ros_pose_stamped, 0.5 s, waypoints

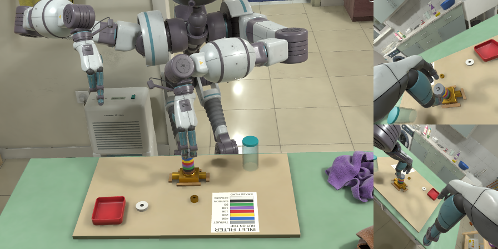R 603 -437 291, 0 0 -100, 100 0 0, 83, tips 21 -14 152, 22 126 154, 8 54 93. L 805 -193 147, 0 0 -100, -100 -1 0, 50, tips 22 -24 153, 34 -94 155, 9 -95 154. Camera 2145 -396 1103, -83 13 -54, 20 98 -8
right_pose: {position: {x: 0.6030, y: -0.4374, z: 0.2914}, orientation: {x: 0.707, y: 0.707, z: 0.000, w: 0.000}}
right_gripper: {position: 0.0832}
right_thumb: {thumb_x: 0.0214, thumb_y: -0.0138, thumb_z: 0.1518}
right_index: {index_x: 0.0218, index_y: 0.1255, index_z: 0.1541}
right_middle: {middle_x: 0.0084, middle_y: 0.0542, middle_z: 0.0928}
left_pose: {position: {x: 0.8051, y: -0.1929, z: 0.1468}, orientation: {x: -0.711, y: 0.703, z: 0.002, w: 0.001}}
left_gripper: {position: 0.0501}
left_thumb: {thumb_x: 0.0215, thumb_y: -0.0241, thumb_z: 0.1533}
left_index: {index_x: 0.0336, index_y: -0.0943, index_z: 0.1547}
left_middle: {middle_x: 0.0091, middle_y: -0.0949, middle_z: 0.1544}

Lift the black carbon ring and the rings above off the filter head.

right_pose: {position: {x: 0.6029, y: -0.4375, z: 0.2915}, orientation: {x: 0.707, y: 0.707, z: 0.000, w: 0.000}}
right_gripper: {position: 0.0831}
right_thumb: {thumb_x: 0.0212, thumb_y: -0.0135, thumb_z: 0.1519}
right_index: {index_x: 0.0216, index_y: 0.1295, index_z: 0.1525}
right_middle: {middle_x: 0.0084, middle_y: 0.0546, middle_z: 0.0926}
left_pose: {position: {x: 0.8049, y: -0.1936, z: 0.0782}, orientation: {x: -0.711, y: 0.703, z: 0.002, w: 0.001}}
left_gripper: {position: 0.0408}
left_thumb: {thumb_x: 0.0215, thumb_y: -0.0290, thumb_z: 0.1533}
left_index: {index_x: 0.0336, index_y: -0.0878, index_z: 0.1547}
left_middle: {middle_x: 0.0091, middle_y: -0.0886, middle_z: 0.1544}
